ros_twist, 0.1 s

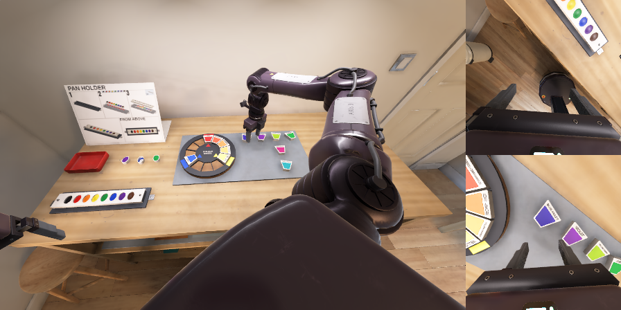R 454 -529 76, 0 0 -100, 0 -100 0, 61. L 454 234 227, 0 0 -100, 0 -100 0, 110. Base. Head -44 50. Camera 111 -55 623, 46 -44 -77, -69 -72 0

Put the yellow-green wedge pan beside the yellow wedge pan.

right_twist: {linear: {x: -0.095, y: -0.279, z: 0.001}, angular: {x: 0.00, y: 0.01, z: 1.40}}
right_gripper: {position: 0.061}
left_twist: {linear: {x: 0.000, y: 0.000, z: 0.000}, angular: {x: 0.00, y: 0.00, z: 0.00}}
left_gripper: {position: 0.110}
cmd_vel: {linear: {x: 0.000, y: 0.000}, angular: {z: 0.00}}
head: {pan: 0.00, tilt: 0.00}
